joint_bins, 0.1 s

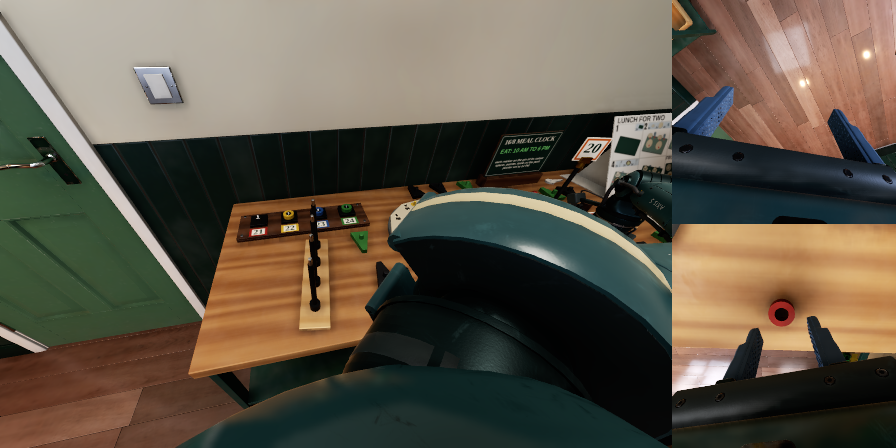R joints 95 140 -101 54 -88 81 -58, -169 -739 61, 1 0 -100, -46 -89 -1, 52. L joints -29 79 54 122 95 -116 32, 291 438 221, 0 0 -100, -12 99 0, 110. Torso joints 365. Base. Head -53 40. Camera 81 -68 502, 46 -61 -64, -80 -60 0

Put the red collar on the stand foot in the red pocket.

133 128 122 127 127 123 128 121 128 128 128 128 128 128 128 255 128 128 128 128 128 128
